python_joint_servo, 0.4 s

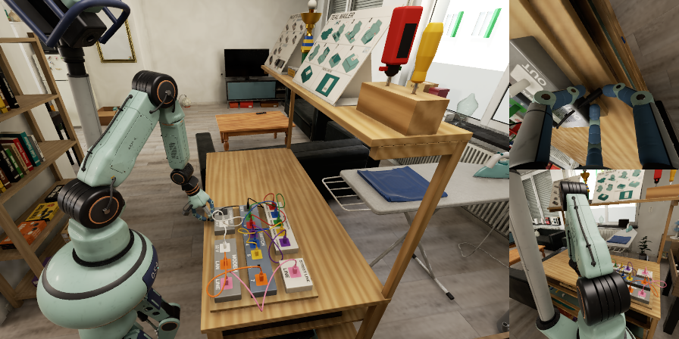R joints -51 37 135 -110 21 43, 284 260 848, 34 -2 -94, -42 89 -17, 31, tips 0 -23 146, 21 12 146, -19 12 147. Torso joints 316. Base. Camera 358 -597 1580, 13 86 -50, 99 -15 0
arm.servo_j([-0.894, 0.653, 2.358, -1.923, 0.369, 0.757])
arm.gripper.move(0.031)
arm.move_thumb(0.000, -0.023, 0.146)
arm.move_index(0.021, 0.012, 0.146)
arm.move_middle(-0.019, 0.012, 0.147)
torso.move(0.316)
base.move(0.000, 0.000, 0.000)

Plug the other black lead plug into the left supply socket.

arm.servo_j([-0.880, 0.654, 2.353, -1.940, 0.365, 0.751])
arm.gripper.move(0.020)
arm.move_thumb(0.000, -0.019, 0.145)
arm.move_index(0.017, 0.010, 0.146)
arm.move_middle(-0.014, 0.009, 0.145)
